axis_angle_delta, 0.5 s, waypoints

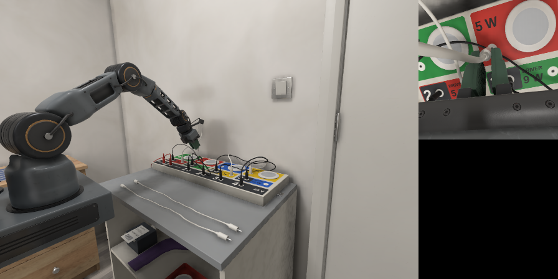R 716 107 913, 54 -4 -84, -8 -100 -1, 12. Base. Camera -15 -639 1140, 74 65 -18, 66 -75 -3

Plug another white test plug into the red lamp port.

position: -0.1 0.0 -4.6; rotation: -0.69 0.04 0.72 0.2; gripper: 0.0
base: 0.0 0.0 0.0
